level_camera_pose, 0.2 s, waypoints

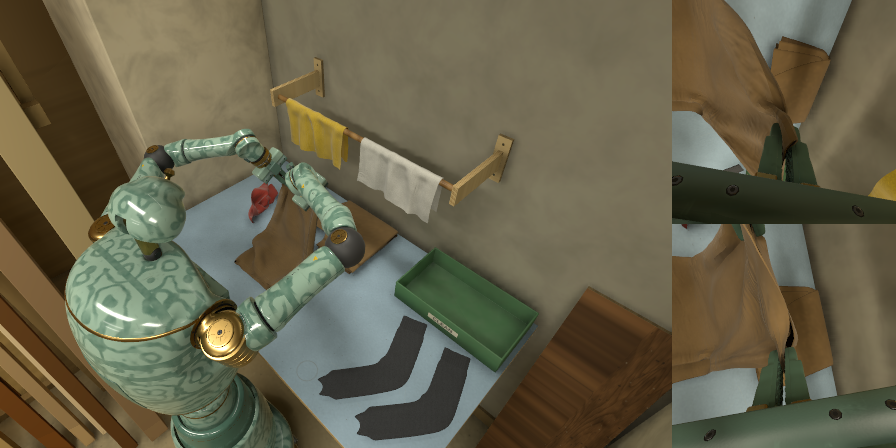R -85 862 982, 12 84 53, 63 -48 61, 5. L -186 865 1082, 53 84 12, 62 -48 61, 6. Base. Camera 1158, -2 70 71, 100 2 0
R479716496512584553563452561005 L454716520553584512562452561006 B500500500

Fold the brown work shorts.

R474709491513584553563452561000 L449709516554583512562451561004
